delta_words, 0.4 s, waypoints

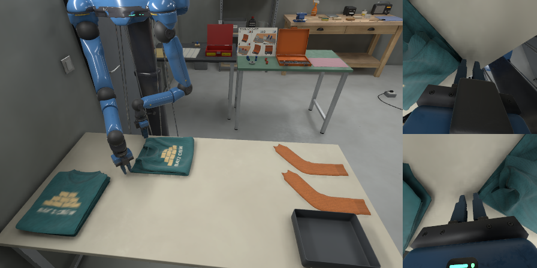R -424 877 815, 0 100 0, 79 0 61, 18. L -384 873 1111, 0 100 -1, -55 0 83, 18. Base. Camera 907, -2 62 79, 100 3 0

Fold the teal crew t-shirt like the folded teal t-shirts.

R right 12 up 28 away 10 tipaway 0 close 9 L right 6 up 16 ccw 3 close 8 B500500500
